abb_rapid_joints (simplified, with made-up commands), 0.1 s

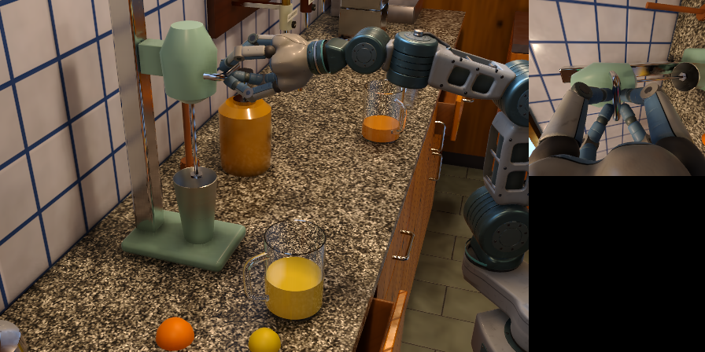R joints 81 -67 -7 90 23 22 -138, 547 -410 423, 78 -57 -25, 28 68 -68, 19, tips 0 -20 156, 18 0 156, 0 19 156, -20 0 156. Torso joints 540. Camera 826 715 834, -25 -84 -48, -96 29 -1
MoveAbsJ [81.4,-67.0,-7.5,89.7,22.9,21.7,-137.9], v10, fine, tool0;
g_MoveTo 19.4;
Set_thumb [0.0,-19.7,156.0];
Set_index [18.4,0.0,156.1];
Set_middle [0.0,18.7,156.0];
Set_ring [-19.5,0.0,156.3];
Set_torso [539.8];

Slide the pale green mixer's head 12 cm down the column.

MoveAbsJ [82.8,-68.6,-8.2,96.4,22.4,16.8,-135.5], v300, fine, tool0;
g_MoveTo 4.4;
Set_thumb [0.0,-5.6,148.5];
Set_index [-2.9,0.0,144.3];
Set_middle [0.0,-1.7,144.4];
Set_ring [1.5,0.0,144.4];
